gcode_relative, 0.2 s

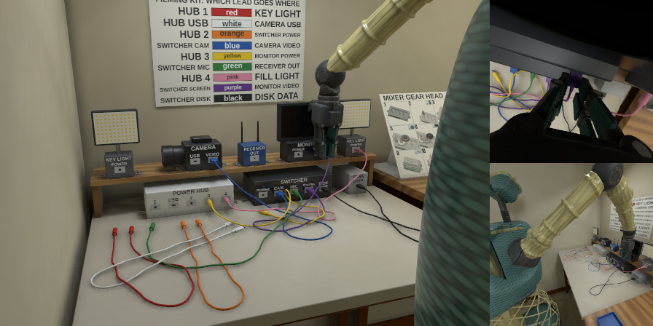R 750 -495 151, 4 -2 -100, -39 -92 0, 19. Base. Camera 21 451 431, 73 -63 -26, -65 -76 -1

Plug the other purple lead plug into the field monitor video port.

G91 G1 X4.3 Y-1.6 Z-0.7 A0.0 B0.0 C0.0 S9.9
